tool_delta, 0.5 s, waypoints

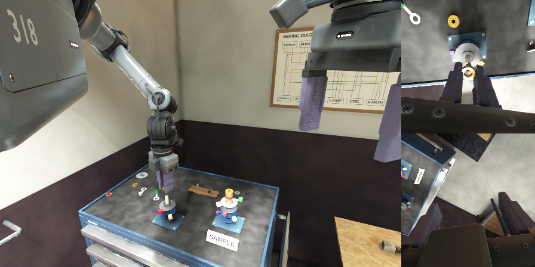R 171 88 244, 0 100 0, 31 0 -95, 94. L -128 400 616, 0 100 0, 74 0 -67, 20. Base. Camera 542, -1 33 94, 100 3 0

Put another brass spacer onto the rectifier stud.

R500500500 L504499512500484499480 B500500500
